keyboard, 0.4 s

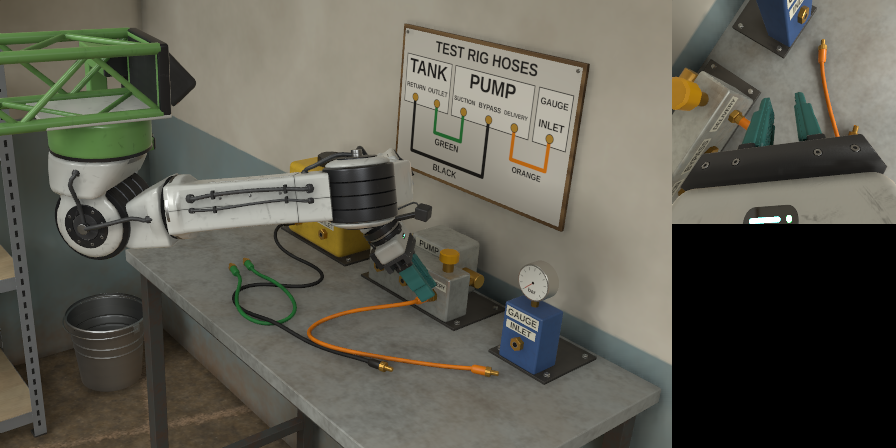R 191 675 1335, 62 78 -11, -18 1 -98, 30. Base. Camera 789, 1 38 92, 100 -4 0

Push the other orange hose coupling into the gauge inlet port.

> d49 f25 s68 e8 l1
